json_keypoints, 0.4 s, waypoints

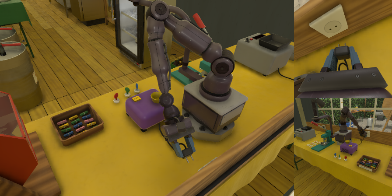R 270 122 120, 6 72 -70, 97 -22 -14, 35. Camera 649 398 708, -47 -62 -63, -81 58 3
{"arm": {"points": [262.5, 36.0, 203.2, 243.4, 127.9, 123.5, 296.8, 115.8, 115.9]}}

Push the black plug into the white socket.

{"arm": {"points": [268.2, 37.2, 190.2, 261.0, 140.9, 129.3, 281.3, 139.7, 128.3]}}
